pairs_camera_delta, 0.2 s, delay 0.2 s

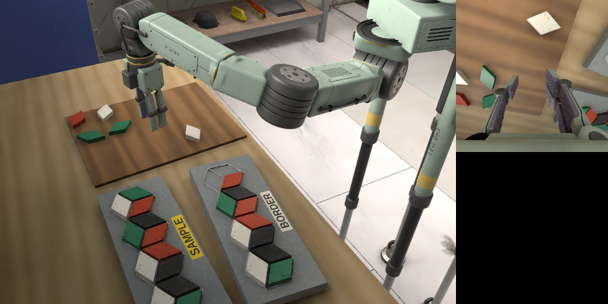R -187 -85 1073, 1 78 63, 65 47 -60, 50. Camera 712, 0 -78 -63

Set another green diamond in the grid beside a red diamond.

position x=-80 y=-26 z=+56 rotation rx=+0.1 ry=+10.4 rz=+9.5
